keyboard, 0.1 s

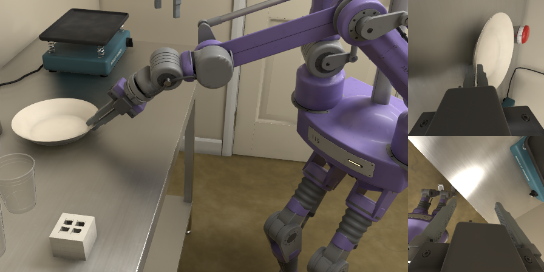R -85 390 1185, 0 100 0, -61 0 79, 80. L -239 576 888, -73 67 10, -67 -74 8, 4. Camera 610, 2 56 83, 100 -4 0

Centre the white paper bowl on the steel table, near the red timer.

L> z17
